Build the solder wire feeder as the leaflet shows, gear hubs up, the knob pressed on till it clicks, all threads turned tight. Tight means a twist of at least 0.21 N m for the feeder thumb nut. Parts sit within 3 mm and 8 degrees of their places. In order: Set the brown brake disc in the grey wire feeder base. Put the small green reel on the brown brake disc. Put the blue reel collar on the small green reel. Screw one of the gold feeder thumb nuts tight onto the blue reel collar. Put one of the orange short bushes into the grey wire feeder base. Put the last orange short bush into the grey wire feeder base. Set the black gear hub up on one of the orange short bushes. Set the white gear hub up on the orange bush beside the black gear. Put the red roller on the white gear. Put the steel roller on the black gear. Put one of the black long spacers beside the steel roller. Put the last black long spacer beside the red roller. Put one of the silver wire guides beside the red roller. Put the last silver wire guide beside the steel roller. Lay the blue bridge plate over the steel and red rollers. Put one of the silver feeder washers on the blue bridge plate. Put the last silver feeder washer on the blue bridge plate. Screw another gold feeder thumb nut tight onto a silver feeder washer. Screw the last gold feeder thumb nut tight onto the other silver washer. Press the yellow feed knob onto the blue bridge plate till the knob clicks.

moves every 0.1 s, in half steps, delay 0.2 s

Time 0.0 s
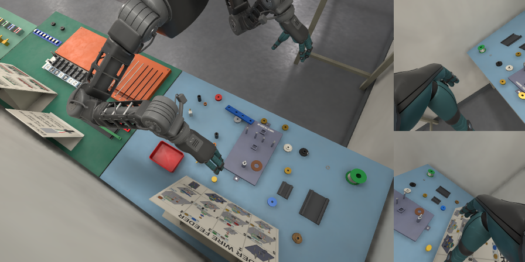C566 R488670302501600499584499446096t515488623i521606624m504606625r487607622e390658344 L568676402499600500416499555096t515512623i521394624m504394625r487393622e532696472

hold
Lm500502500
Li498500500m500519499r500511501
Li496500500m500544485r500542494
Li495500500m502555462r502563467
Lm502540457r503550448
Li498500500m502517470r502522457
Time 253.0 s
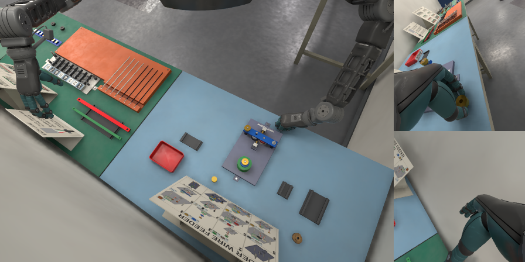C566 R372642343500600499494499400096t515488623i521606624m504606625r487607622e360630450 L574742356500600500597500477022t515473624i524436625m506437625r490460566e626631403

L496468496500494500500i499507498r500500497
L487442483500488500500i499508498r500500497
L472424461498480500500t502488497
L453420442498474502500t502487497m500506498r500500497
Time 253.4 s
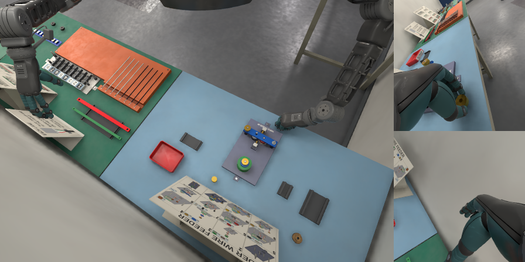C566 R372642343500600499494499400096t515488623i521606624m504606625r487607622e360630450 L573736355500600500598500481019t515471624i524436625m506438625r490460562e628628404

L443422431500470502500
L443436431500472500500r500499497e495494474
L447454433500476500500t502486496
L455478444500480502500r500499498
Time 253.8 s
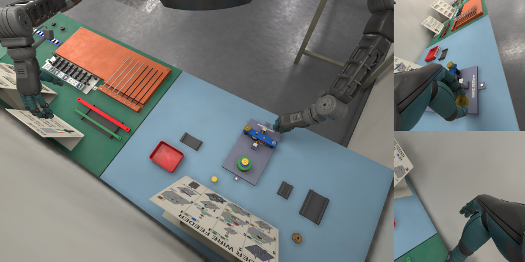C566 R372642343500600499494499400096t515488623i521606624m504606625r487607622e360630450 L563721342500600500600500500019t515471624i524436626m506438625r490459559e629624401

L470508464500484502500i498509497r500499498
L487522483500490500500t502485496r500499499
L496516496m500507497r500498499
L500504498500498500500
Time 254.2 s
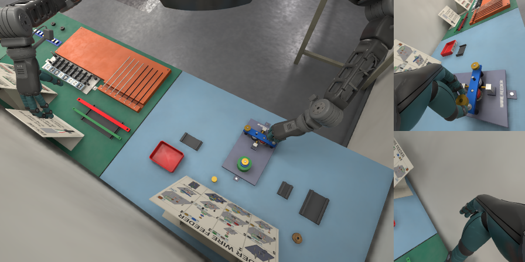C566 R372642343500600499494499400096t515488623i521606624m504606625r487607622e360630449 L557720334500600500599500511019t515471624i524436626m506438625r490458556e626628397

L500500500t502484495
hold
hold
L500502500502500498500
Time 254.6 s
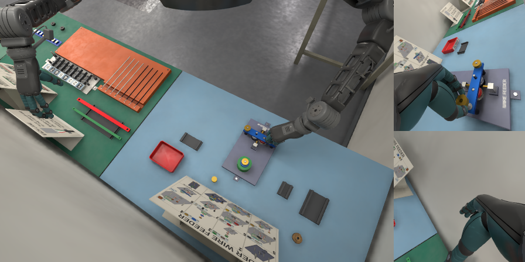C566 R372642343500600499494499400096t515488623i521606624m504606625r487607622e360630449 L556721334500600500599500512019t515471624i524436625m507438625r490456555e626629397

L502506498504500494500
L500510498
L500510498
L500512500
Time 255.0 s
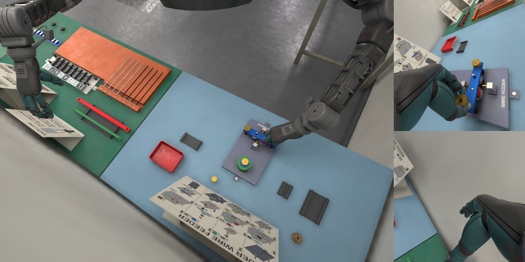C566 R372642343500600499494499400096t515488623i521606624m504606625r487607622e360630449 L557722334503600502599497512019t515471624i524436625m507438625r490456555e625629396

L500512500
L500512500
L500498500
hold
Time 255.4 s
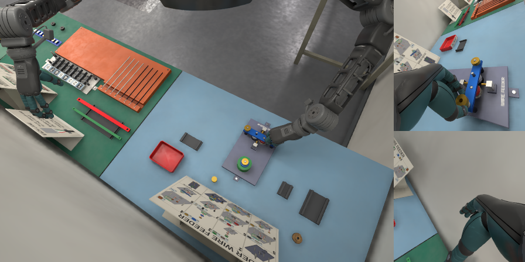C566 R372642343500600499494499400096t515488623i521606624m504606625r487607622e360630449 L557724333502600502599497512019t516472624i524437625m507439624r490456555e624630396

hold
hold
hold
hold
L498500500502500500500
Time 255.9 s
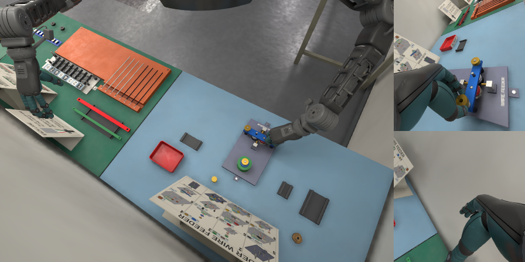C566 R372642343500600499494499400096t515488623i521606624m504606625r487607622e360630449 L557723334503600502599497512019t516471624i524436625m507439625r490456555e625630396

L498498498504500498500
L498500498
L500506498502500498500
L500512500
L500512500
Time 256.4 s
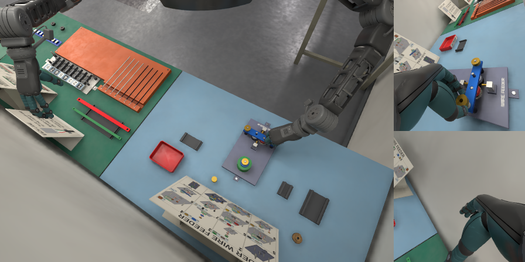C566 R372642343500600499494499400096t515488623i521606624m504606625r487607622e360630449 L556723333503600504599496512019t516471624i524436625m507439625r490456555e624631395

L500512500
L500512500
L500510500
hold
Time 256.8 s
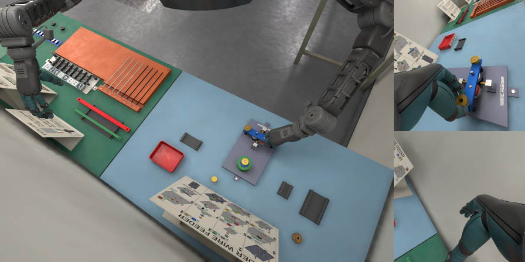C566 R372642343500600499494499400096t515488623i521606624m504606625r487607622e360630449 L556726333504600504599496512019t516471624i524436625m507438625r490456555e623632394

hold
Lt500490498i500505499m499503499
L502502502t500499500i500501500m500501500
L502500504496500504500t500502500i500498500m500498500
L500500506492500508500t500504500i499496500m501496500
L492500506492500506500t500508500i500490500m500489500r500501502
